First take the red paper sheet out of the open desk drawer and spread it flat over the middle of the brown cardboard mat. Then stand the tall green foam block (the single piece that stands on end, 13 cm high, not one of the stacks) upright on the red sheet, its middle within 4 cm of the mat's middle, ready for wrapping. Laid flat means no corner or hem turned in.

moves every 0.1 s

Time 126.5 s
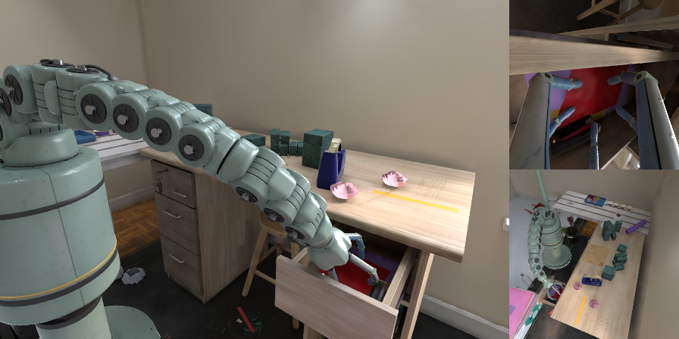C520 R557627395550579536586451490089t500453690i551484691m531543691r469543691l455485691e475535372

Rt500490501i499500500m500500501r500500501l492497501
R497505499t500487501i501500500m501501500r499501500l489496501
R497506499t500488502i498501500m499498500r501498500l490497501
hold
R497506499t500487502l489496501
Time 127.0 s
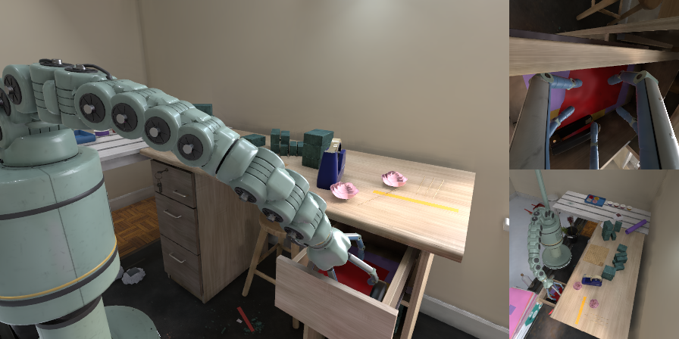C520 R557626394550579536586451489089t500452691i550484691m531543692r469542692l454485691e475535372

Rt500486501l488496501
Rt500485501
Rt500484501l487496501
Rl486496501
Rt500483501
R498505500t500483501l486495501
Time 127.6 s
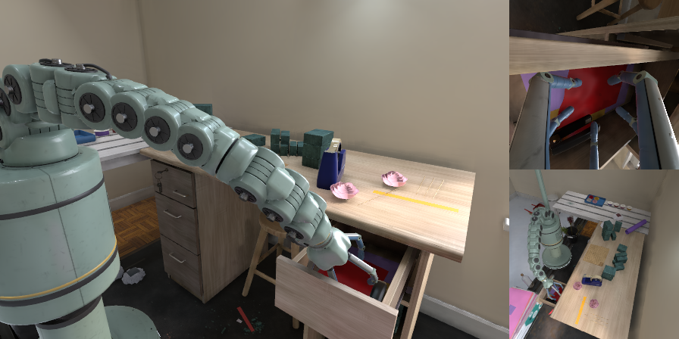C520 R557626394550579536586451489090t500451691i550484691m531543692r469542692l453485691e475535372

R499503500t500482501l485495501
R500501501499499501500
R501499501
R501499501498499501500t500499500i498501500m498498500r501498500l501500500
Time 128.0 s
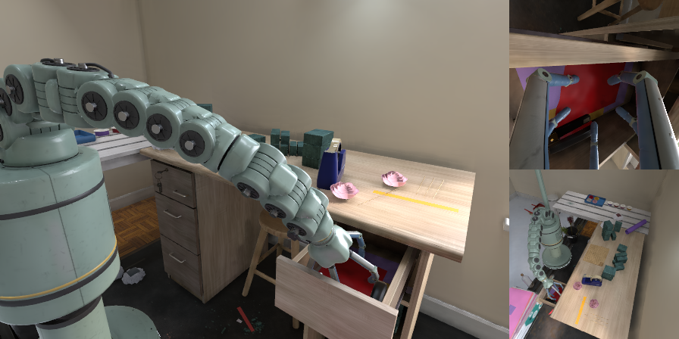C520 R557625394549580536587451491096t500442692i550484691m531543692r469542692l445482692e476534372

R499500499498500502500t500506499
R499500499498500503500t500508499i496501500m497496500r503496500l510503499
R499499499497501504500t500500499i498501500m499499500r501498500l501500500
R499501498495502506500t500502500i493502499m496495499r504495499l504501499
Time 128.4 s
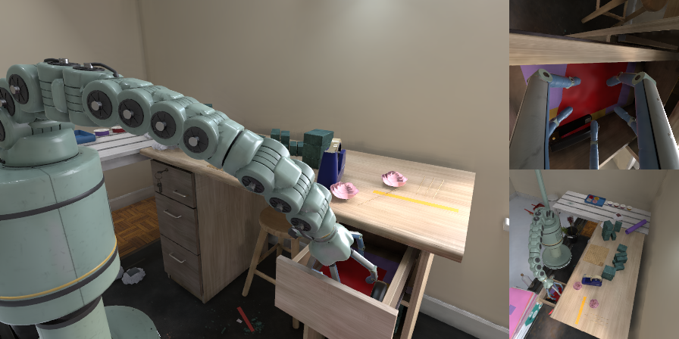C520 R557625394545583533589455492087t500447691i546485691m529539692r472539692l451484692e477532375

R499501498494502508500t500503500i498501500m499498500r501498500l502501500
R499503498494502509500t500505500i498501500m498498500r501498500l505502500
R499503497495502508500t500505500l505502500
R498503496496502505500t500505500
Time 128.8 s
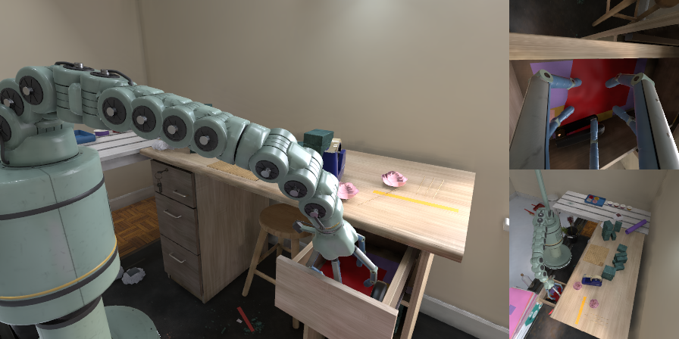C520 R556626392536590525593465493081t500451691i543486691m527537691r473537691l454485691e480535381

R498504497497502503500t500502500i497501500m498497500r502497500l503501500
Rt500502500i495502500m497496500r503496500l504501500
Ri498501500m499498500r501498500l502501500
Ri502499500m502502500r499502500l499500500
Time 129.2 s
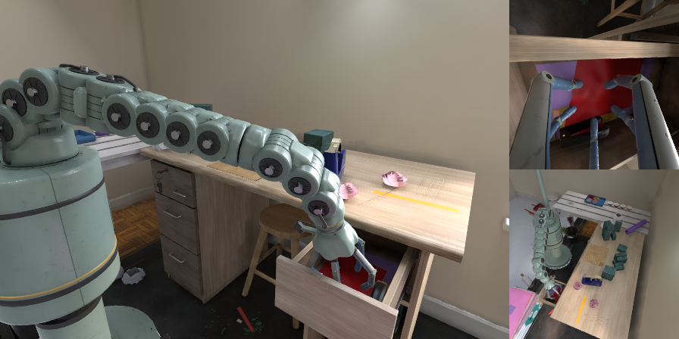C520 R555627391534591522594467492074t500454691i540487691m524534691r475534691l459487691e481536383

hold
hold
R500501500
R500504499
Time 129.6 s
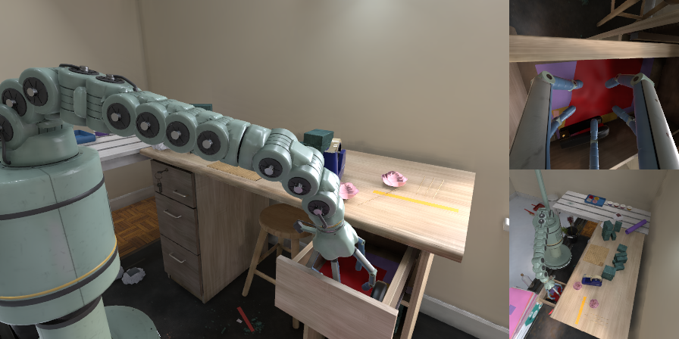C520 R555628391534591522594467492078t500454691i543486691m527536691r474536691l457486691e481536383

R500507497
R500507498
R500507499
R500507500
